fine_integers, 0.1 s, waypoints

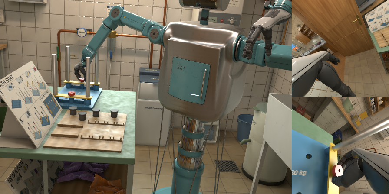R 123 -773 87, -26 -1 -97, 2 -100 1, 37, tips 14 20 124, 21 73 125, 4 73 125. L 354 360 474, 1 0 -100, -97 26 -1, 96, tips 15 12 123, 21 -106 124, 4 -106 125. Base. Camera 1266 641 610, -75 -58 -33, -63 77 8
12300,-77280,8656,31070,250,-4030,3737,1449,2045,12440,2120,7312,12513,374,7252,12491,35423,36028,47419,-19117,24887,-67,9600,1521,1200,12309,2116,-10567,12424,410,-10621,12529,0,0,0

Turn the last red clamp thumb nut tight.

12328,-76999,8456,27331,9333,-7213,3693,1540,2045,12442,2193,7415,12592,377,7270,12488,35400,36048,47458,-19134,24899,66,9600,1521,1200,12310,2116,-10567,12424,410,-10621,12529,17,17,9
